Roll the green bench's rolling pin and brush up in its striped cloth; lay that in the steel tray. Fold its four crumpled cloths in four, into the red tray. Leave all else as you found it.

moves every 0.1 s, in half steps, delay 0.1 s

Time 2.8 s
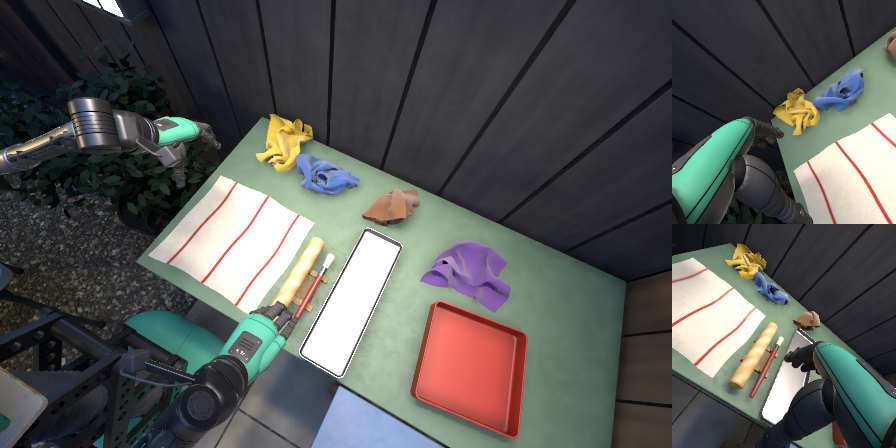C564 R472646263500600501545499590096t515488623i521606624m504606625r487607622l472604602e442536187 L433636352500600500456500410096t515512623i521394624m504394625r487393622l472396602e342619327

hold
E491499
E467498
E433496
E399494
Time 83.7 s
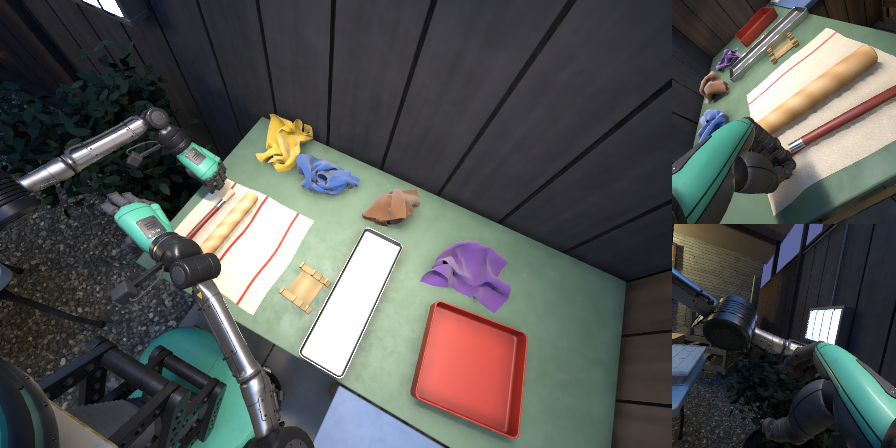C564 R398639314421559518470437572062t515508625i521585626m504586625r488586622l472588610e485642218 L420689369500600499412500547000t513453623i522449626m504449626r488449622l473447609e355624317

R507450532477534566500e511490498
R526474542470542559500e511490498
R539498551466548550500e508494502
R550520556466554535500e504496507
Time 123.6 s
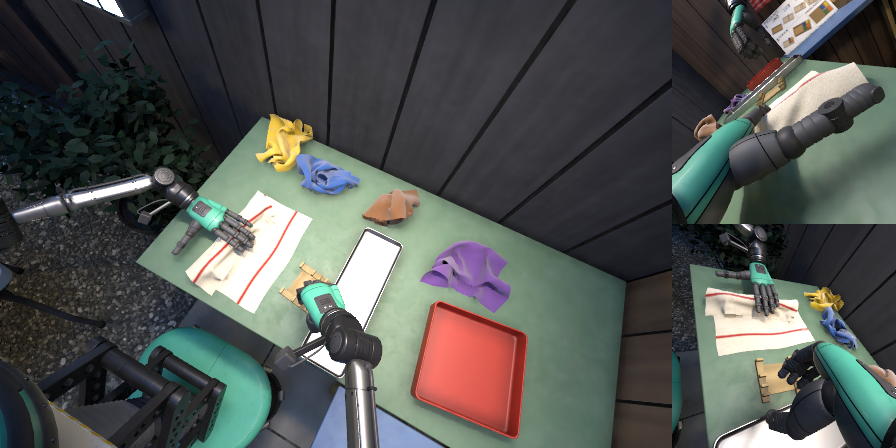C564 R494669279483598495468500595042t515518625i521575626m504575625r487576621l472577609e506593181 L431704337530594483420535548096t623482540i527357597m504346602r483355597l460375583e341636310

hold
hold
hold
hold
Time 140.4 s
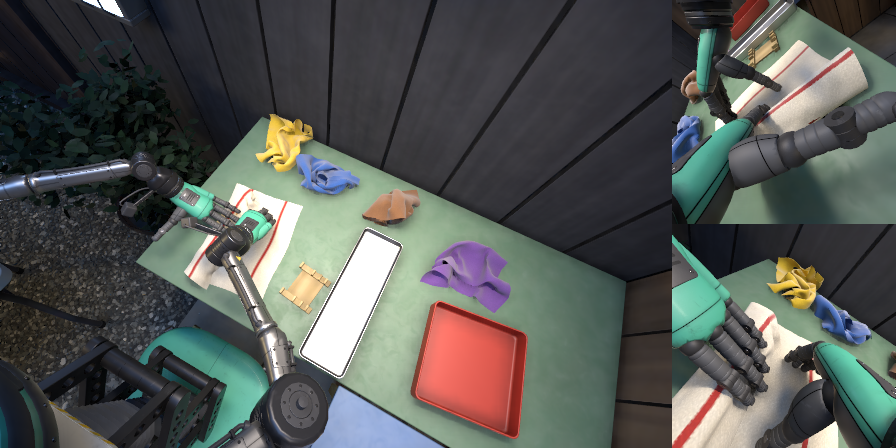C564 R451694336484598507539500592096t515488623i521606624m504606625r487607622l472604602e489630235 L418698346497600504407496537096t622497533i527356596m504346602r483355597l460374582e328627317

hold
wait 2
R495500503
R489500505
R486500507
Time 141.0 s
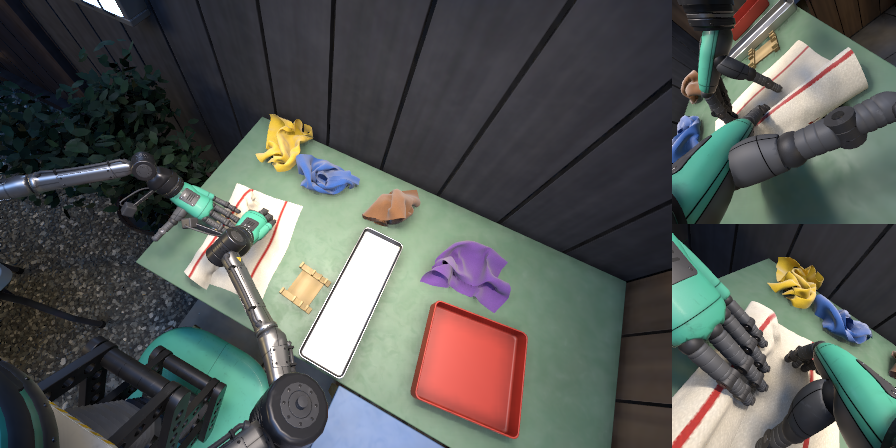C564 R451694336484598507539500592096t515488623i521606624m504606625r487607622l472604602e489631235 L418698346497600504407496537096t622497533i527356596m504346602r483355597l460374582e328627317

R487500506
R487500506e493496512
R487500506
R488500508
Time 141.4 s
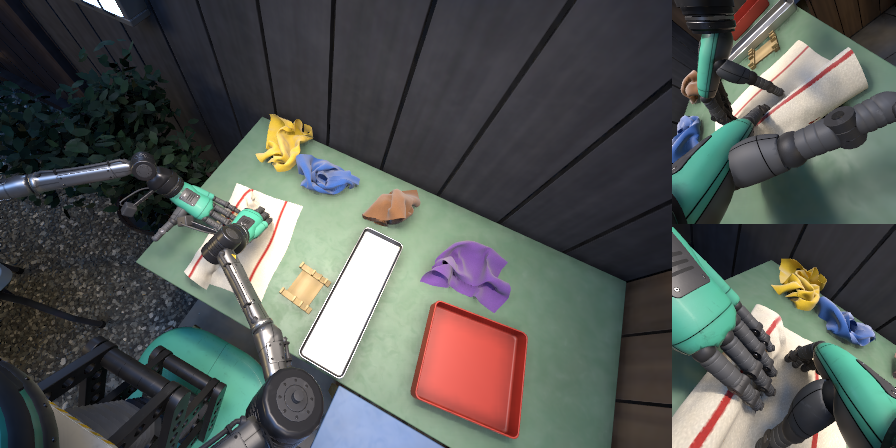C564 R448694337484598507539500592096t515488623i521606624m504606625r487607622l472604602e487631237 L418698346497600504407496537096t622497533i527356596m504346602r483355597l460374582e328627316

R489502505
R487500506
R487500506500502500500
R487500506
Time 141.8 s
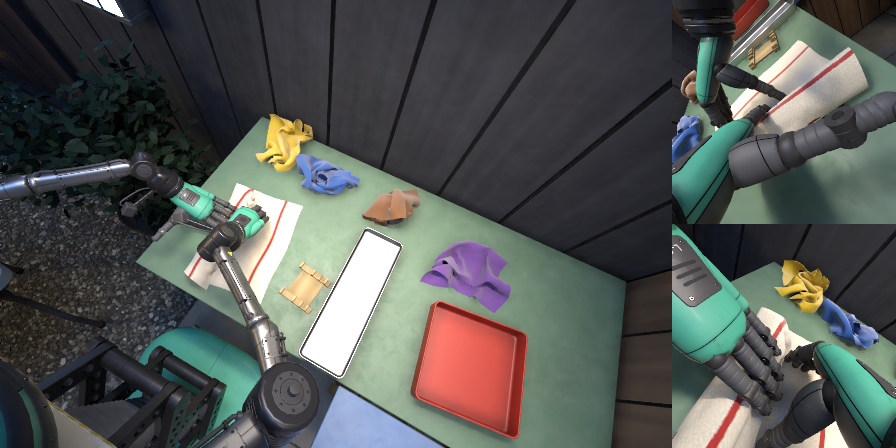C564 R445694339484598507539500592096t515488623i521606624m504606625r487607622l472604602e486631239 L418698346497600504407496537096t622497533i527356596m504346602r483355597l460375582e328627316

R489500505
R493500504
hold
hold
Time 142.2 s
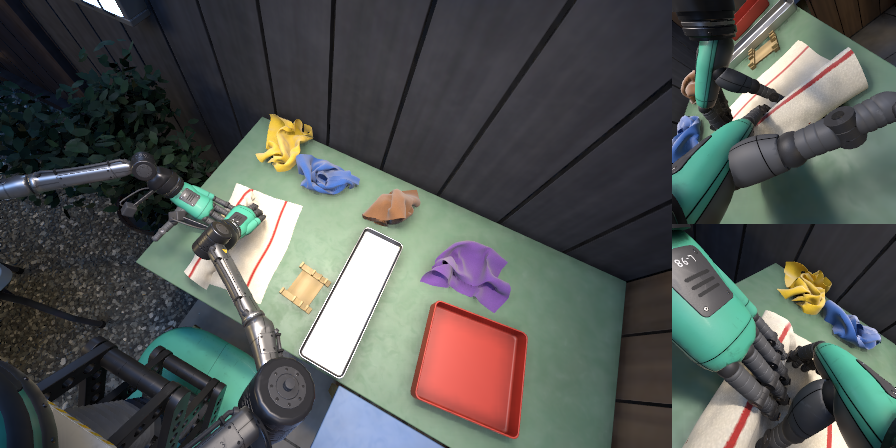C564 R443694340484598507540500592096t515488623i521606624m504606625r487607622l472604602e484632241 L418698346497600504407496537096t622497533i527356596m504346602r483355597l460375582e328627316

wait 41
R497500502
R494500502497498499500
R492500503
hold
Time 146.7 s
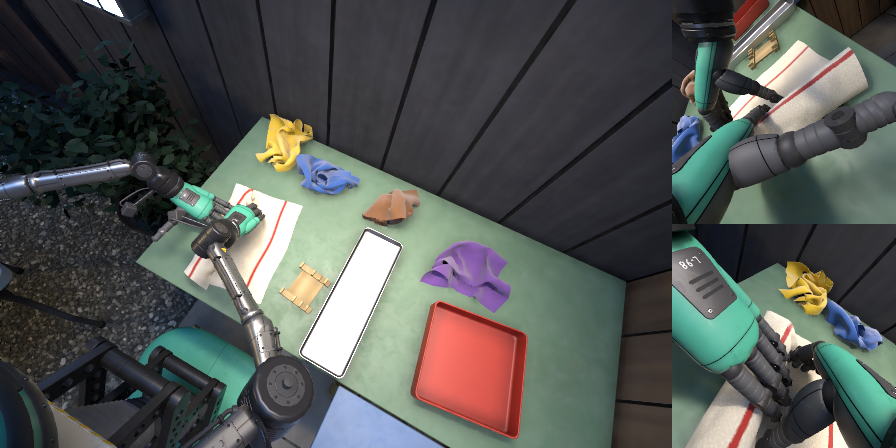C564 R442694340484599506539501592096t515488623i521606624m504606625r487607622l472604602e484632241 L418698346497600504407496537096t622497533i527356596m504346602r483355597l460375582e328627316

R497500502
hold
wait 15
R503500498t500507501i500493501m500497500r500497500l500498501
R510498493m500495500r500495500l500497502
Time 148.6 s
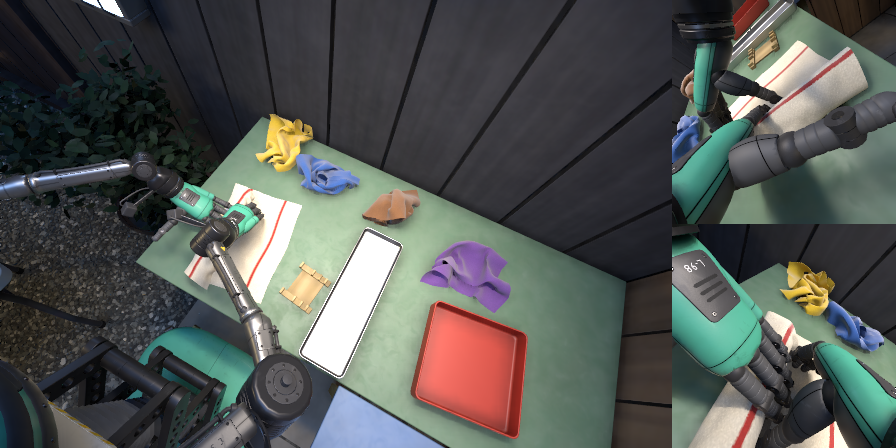C564 R442694340484599506539501592096t515488623i521606624m504606625r487607622l472604602e483632242 L418698346497600504407496537096t622497533i527356596m504346602r483355597l460375582e328627316

R518498490m500495500
R525496488m500499500r500495500l500498501
R535492484m500497500l500497501
R541486479500498500500l500498501
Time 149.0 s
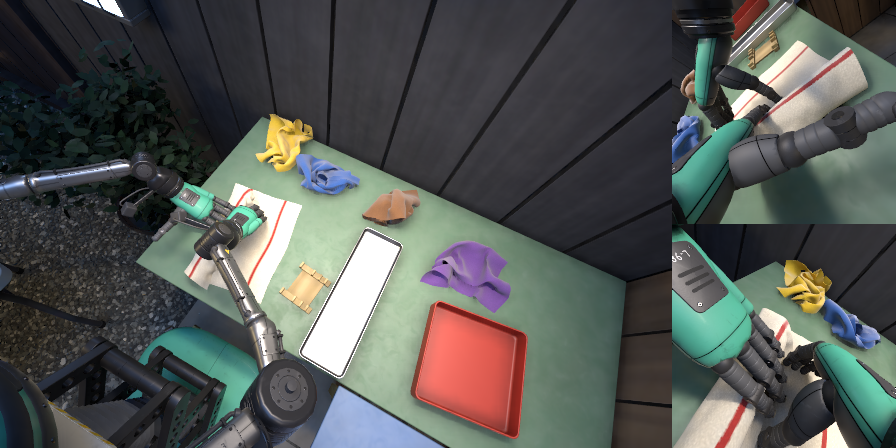C564 R445694339484599506539501592090t515495624i521599625m504601625r487601622l472601604e485631239 L418698346497600504407496537096t622497533i527356596m504346602r483355597l460375582e328627316

R545474474500490500500l500499501e542474469
R547460470499482498500e550462464
R549444462501476497500e553452454
R550432456501474497500
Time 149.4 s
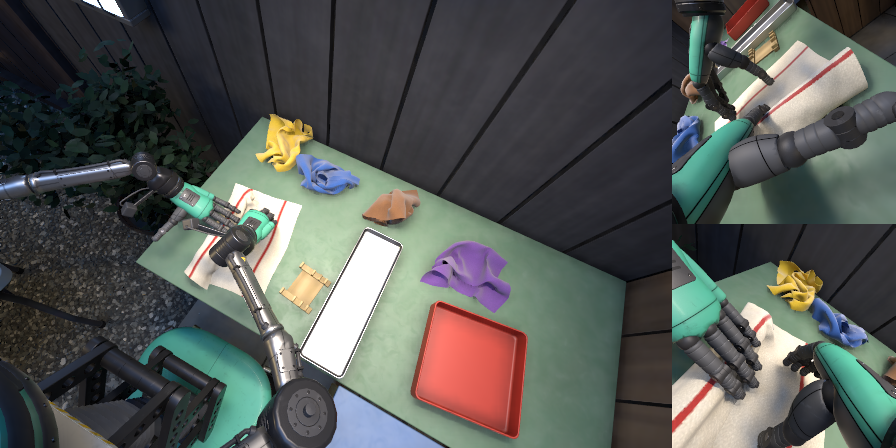C564 R454689333485599505533500594089t515495624i521599625m504599625r487599622l472599605e493626233 L418698346497600504407496537096t622497533i527356596m504346602r483355597l460375582e328627317

R551432451499474498500
R553440447499472498500
R557454445499470498500
R561468444499468498500
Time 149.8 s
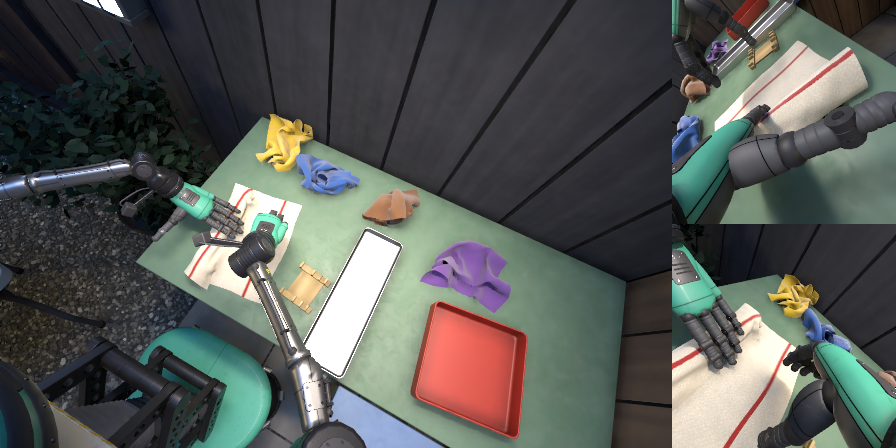C564 R465676323486599503515499599089t515495624i521599625m504599625r487599622l472598606e503615220 L418698346497600504407496537096t622497533i527356596m504346602r483355597l460375582e328627316

R563476443499466498500
R566478441499466498500
R570480436499466498500
R573482433500466500500
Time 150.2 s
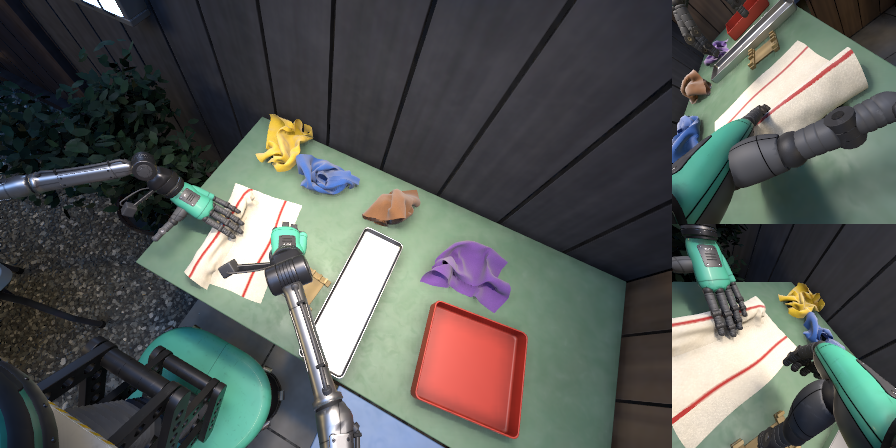C564 R478670311488599500492499600089t515495624i521599625m504599625r487599622l472598606e508606206 L418698346497600504407496537096t622497533i527356596m504346602r483355597l460375582e328627316

R575486429500464500500
R575488429499466498500
R573494433499468498500
R566496441500472500500
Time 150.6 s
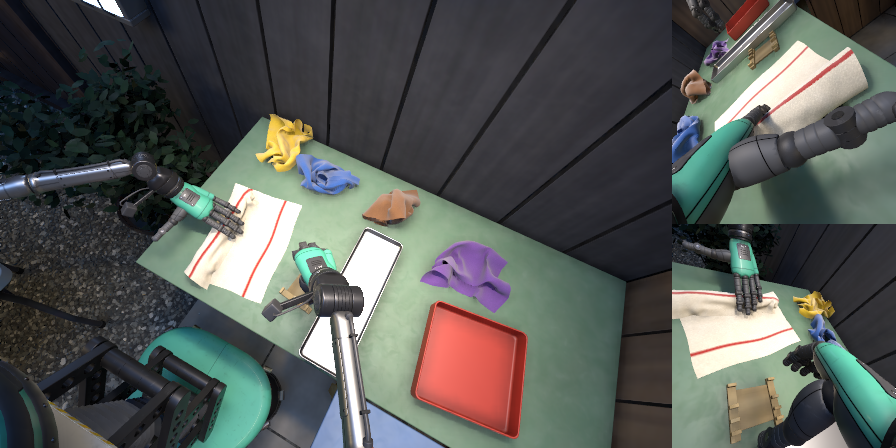C564 R493667296490600498468499595089t515495624i521599625m504599625r487599622l472598606e508600194 L418698346497600504407496537096t622497533i527356596m504346602r483355597l460375582e328627316

R551498454500478500500
R535498466499486498500
R519500482
hold
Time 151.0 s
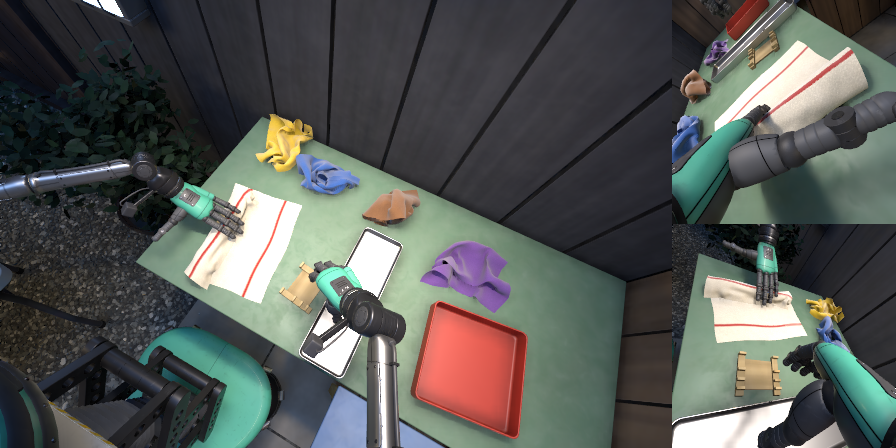C564 R504666286492600497453499588089t515495624i521599625m504599625r487599622l472598606e508597188 L418698346497600504407496537096t622497533i527356596m504346602r483355597l460375582e328627316

hold
hold
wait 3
L500506500
L502508499498500501500
